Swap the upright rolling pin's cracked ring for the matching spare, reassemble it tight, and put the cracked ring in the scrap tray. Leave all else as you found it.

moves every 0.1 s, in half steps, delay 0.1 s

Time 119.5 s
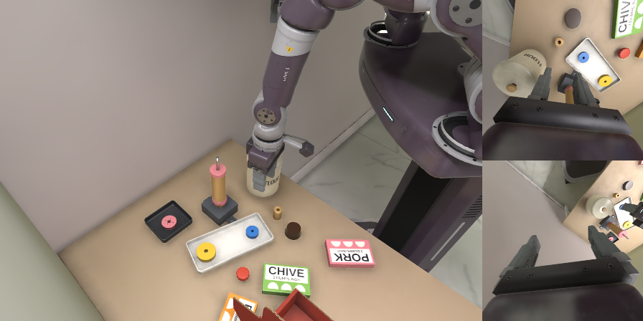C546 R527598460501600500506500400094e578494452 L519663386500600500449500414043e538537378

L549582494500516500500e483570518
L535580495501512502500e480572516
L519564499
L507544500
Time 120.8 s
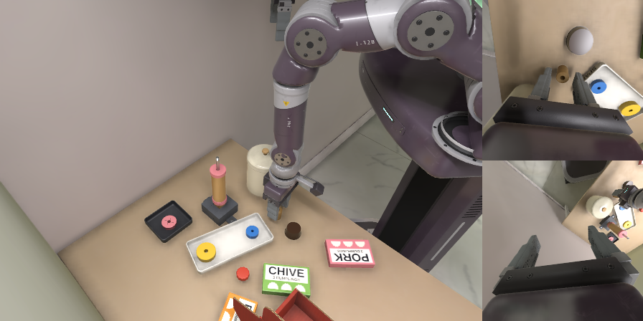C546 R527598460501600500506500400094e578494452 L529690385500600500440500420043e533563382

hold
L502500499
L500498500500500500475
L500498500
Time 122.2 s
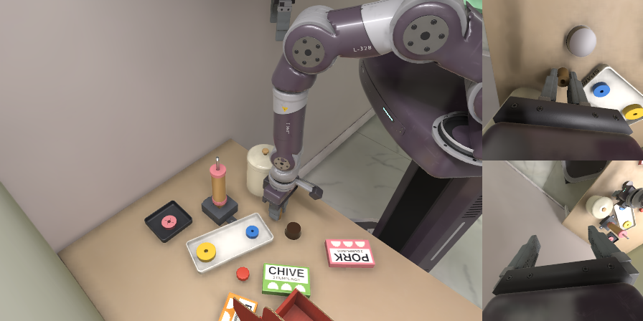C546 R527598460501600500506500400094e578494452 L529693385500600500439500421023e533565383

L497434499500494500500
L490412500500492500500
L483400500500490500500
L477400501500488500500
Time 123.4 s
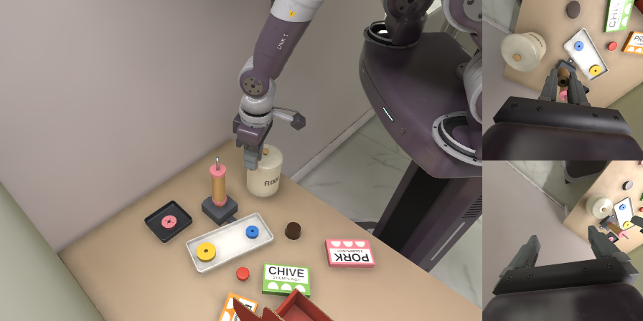C546 R527598460501600500506500400094e578494452 L508642387500600500463500407023e542525375

L422454507500490500500
L432472507
L455492504500496500500
L479510502
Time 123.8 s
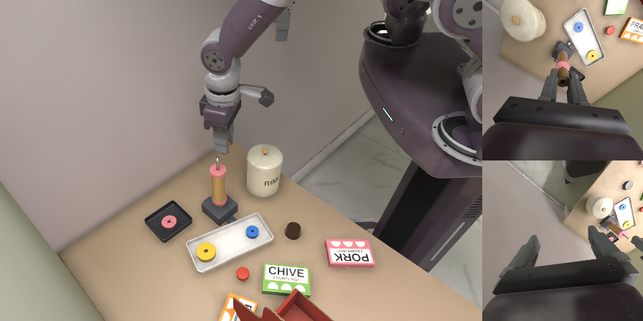C546 R527598460501600500506500400094e578494452 L493633389500600500470500405023e539526374

L496516501
L500514500499500503500
L502508499
hold
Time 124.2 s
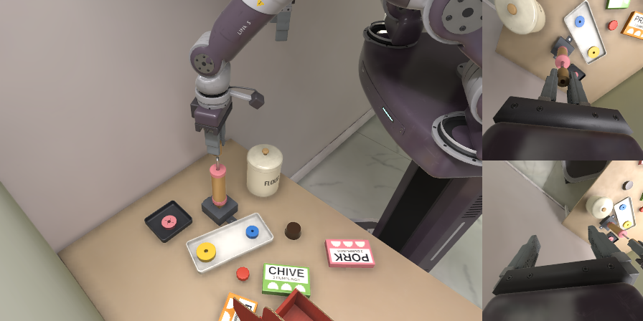C546 R527598460501600500506500400094e578494452 L489635390500600500471500404023e537529374

hold
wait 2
L503502501
L503506501
L503508501
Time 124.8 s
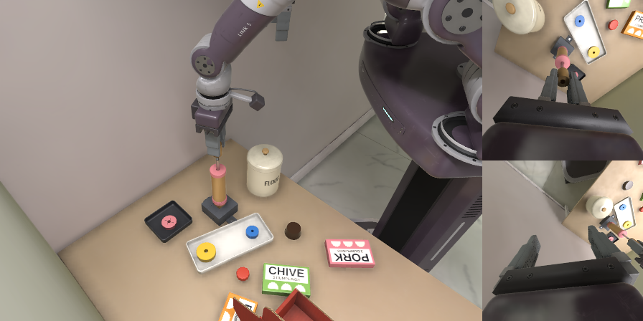C546 R527598460501600500506500400094e578494452 L489636390500600500471500404023e536529375

L503510498
L503510498
L502508499
L502504499
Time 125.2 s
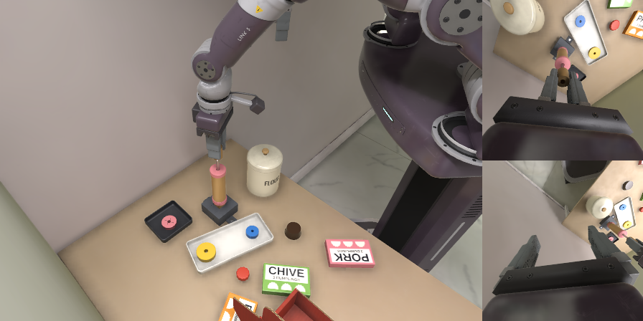C546 R527598460501600500506500400094e578494452 L489638390500600500471500404023e536531375

L502504499
L502504499
L502504499
L502504499498500494500
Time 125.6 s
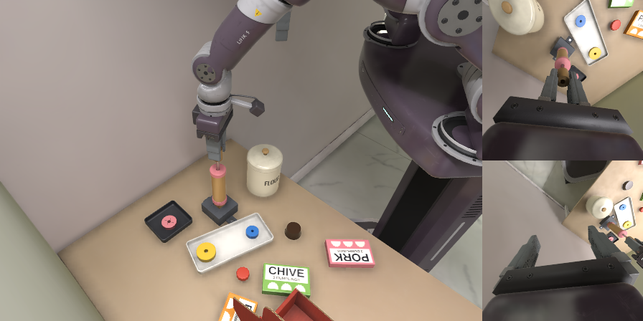C546 R527598460501600500506500400094e578494452 L489640390500600500471500404023e535532375

L500504500498500487500
L500504500506500491500
L503502498518500505500
L507502496511500517500
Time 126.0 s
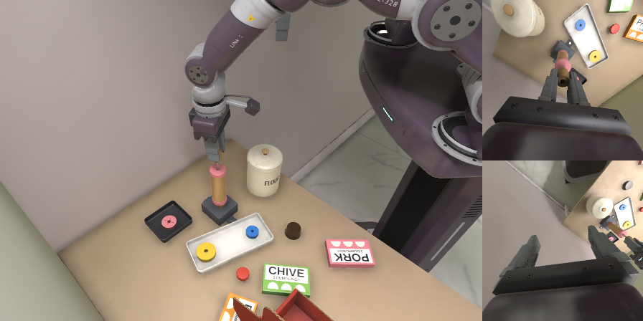C546 R527598460501600500506500400094e578494452 L489640390506600499471501404023e533535375

L505504497496498522500
L504504502485498513500
L502498506480500499500
L499500503489500491500
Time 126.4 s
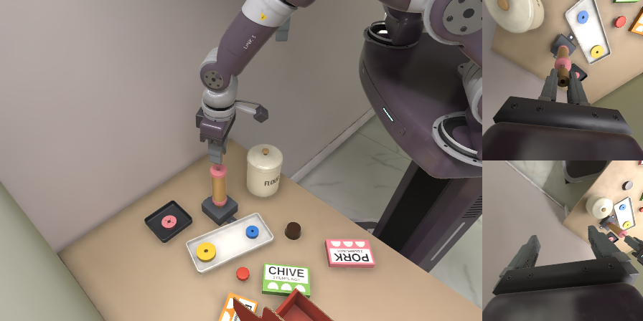C546 R527598460501600500506500400094e578494452 L489641389495600502471501404023e536531375

L501502497504500492500
L501502494512500497500
hold
hold
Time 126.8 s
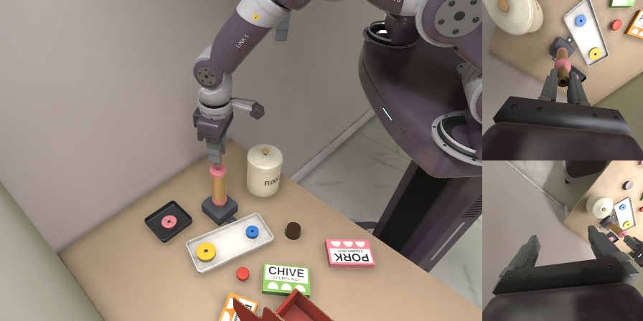C546 R527598460501600500506500400094e578494452 L489642390500600500471500404023e535533375

hold
L503512501
L502524499
L502528499500500500500
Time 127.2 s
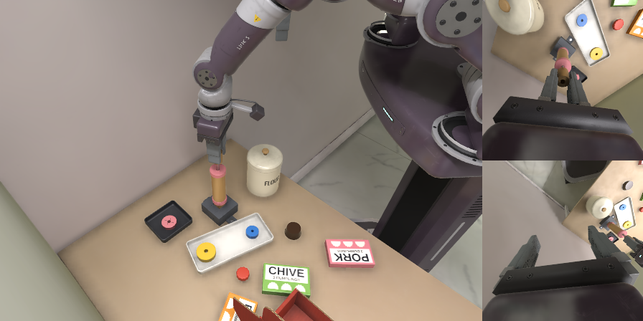C546 R527598460501600500506500400094e578494452 L489643390500600500471500404023e534534375

L502524499
L503518501
L502514499
hold
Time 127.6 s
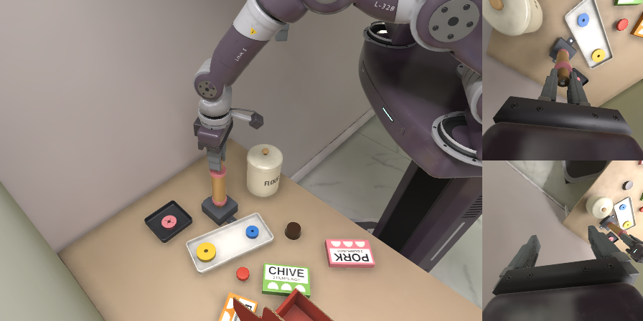C546 R527598460501600500506500400094e578494452 L489648390500600500471500404023e533538376

hold
hold
L502500499500500500515
L502498499
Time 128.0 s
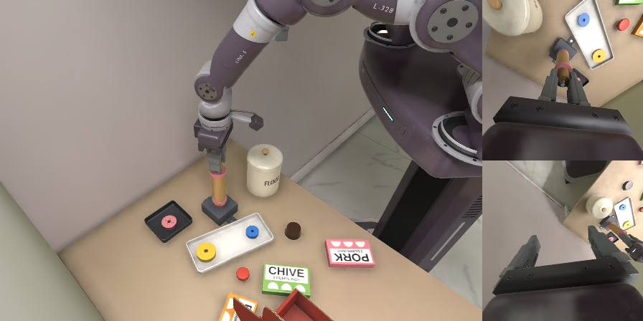C546 R527598460501600500506500400094e578494452 L489649390500600500471500404023e532538376

hold
hold
hold
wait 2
L502488499
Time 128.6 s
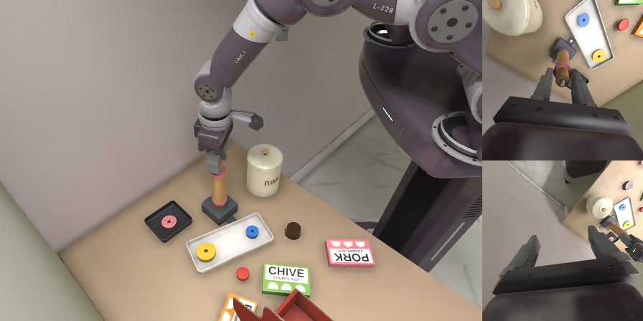C546 R527598460501600500506500400094e578494452 L489649390500600500471500404038e532538376

L502476499
L503462498
L504456495500498500511
L508458480500488500500
